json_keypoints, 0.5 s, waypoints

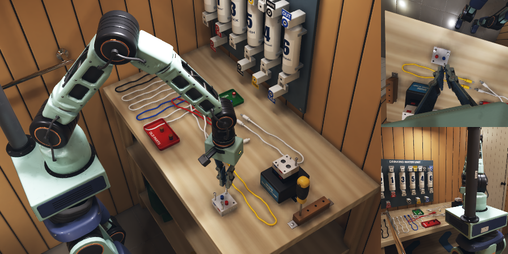R 414 -240 942, 0 0 -100, -50 87 0, 7. Base. Camera -32 -977 2037, 31 64 -70, 86 -50 -9
{"arm": {"points": [414.3, -240.1, 1061.7, 420.8, -251.9, 941.7, 407.1, -228.2, 941.7]}, "base": [0.0, 0.0, 0.000]}

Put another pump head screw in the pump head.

{"arm": {"points": [413.9, -240.2, 1041.5, 418.5, -248.8, 921.5, 408.5, -231.4, 921.6]}, "base": [0.0, -0.2, 0.000]}
